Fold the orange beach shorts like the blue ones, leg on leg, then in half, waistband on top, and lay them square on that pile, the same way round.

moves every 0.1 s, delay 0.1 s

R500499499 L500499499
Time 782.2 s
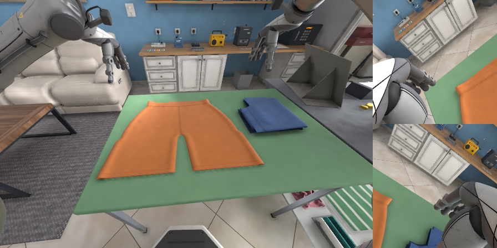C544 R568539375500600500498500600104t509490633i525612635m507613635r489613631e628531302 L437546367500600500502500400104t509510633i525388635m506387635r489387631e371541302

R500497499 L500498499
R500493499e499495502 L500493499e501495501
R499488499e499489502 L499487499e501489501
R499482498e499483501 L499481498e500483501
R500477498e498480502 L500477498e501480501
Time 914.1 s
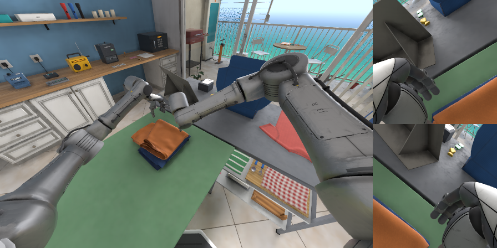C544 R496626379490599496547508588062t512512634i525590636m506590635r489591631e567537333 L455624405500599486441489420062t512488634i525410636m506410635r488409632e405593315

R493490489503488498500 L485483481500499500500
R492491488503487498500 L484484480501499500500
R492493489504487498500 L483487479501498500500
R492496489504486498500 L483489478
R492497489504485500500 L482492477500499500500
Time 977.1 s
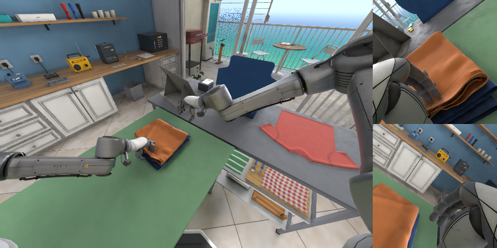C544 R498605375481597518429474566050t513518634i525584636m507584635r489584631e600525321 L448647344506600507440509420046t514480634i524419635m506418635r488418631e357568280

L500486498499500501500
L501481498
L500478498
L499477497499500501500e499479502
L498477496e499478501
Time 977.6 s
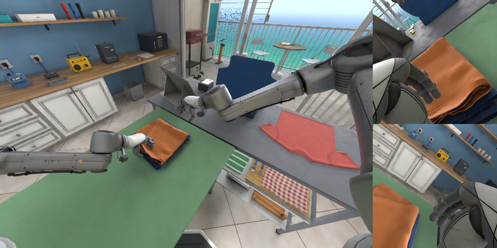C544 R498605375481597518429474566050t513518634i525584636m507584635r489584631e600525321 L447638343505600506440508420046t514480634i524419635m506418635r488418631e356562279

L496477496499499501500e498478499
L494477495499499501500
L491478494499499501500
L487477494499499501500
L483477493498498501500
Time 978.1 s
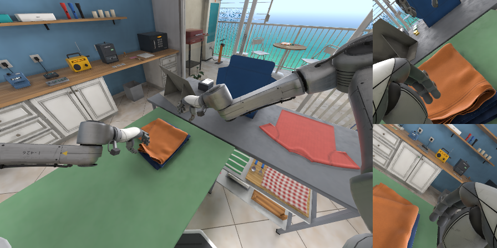C544 R498605375481597518429474566050t513518634i525584636m507584635r489584631e600524321 L443626341503600505441506419046t514480634i524419635m506418635r488418631e354550276

L480478492
L477479492499499501500
L474480491499499501500
L472481491499499501500
L470484491499498501500
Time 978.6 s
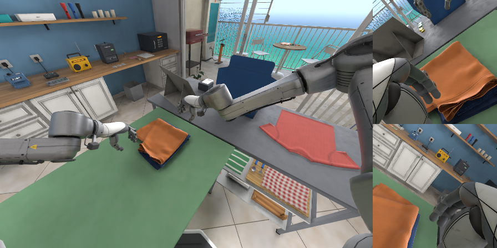C544 R498605375481597518429474566050t513518634i525584636m507584635r489584631e600524321 L431615337502600503443503418046t514480634i524419635m506418635r488418631e350537264

L469486491498498501500
L468488491
L469490491499499501500
L470493491
L473494491499499501500
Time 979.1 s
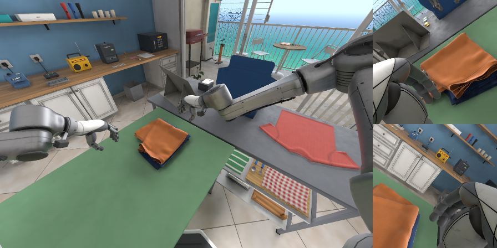C544 R498605375481597518429474566050t513518634i525584636m507584635r489584631e600524321 L414609332501600501445501417046t514480634i524419635m506418635r488418631e349528246

L477496492
L484497495
L493498498
hold
L501499499
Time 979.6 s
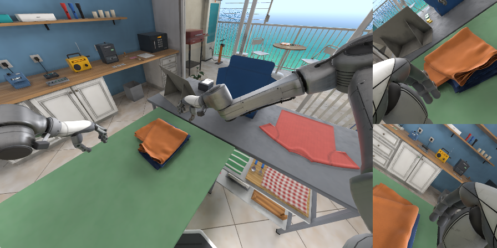C544 R498605375481597518429474566050t513518634i525584636m507584635r489584631e601524321 L404607330500600500445501416046t514480634i524419635m506418635r488418631e349524238

hold
hold
hold
hold
hold
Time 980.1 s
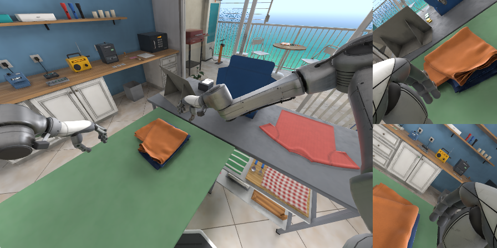C544 R498605375481597518429474566050t513518634i525584636m507584635r489584631e600524321 L404607330500600500446500416046t514480634i524419635m506418635r488418631e349524238

hold
hold
hold
hold
hold
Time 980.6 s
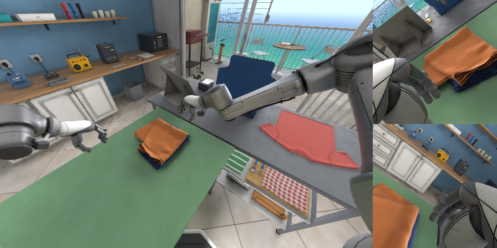C544 R498605375481597518429474566050t513518634i525584636m507584635r489584631e600524321 L404608330500600500446500416046t514480634i524419635m506418635r488418631e349524238

done
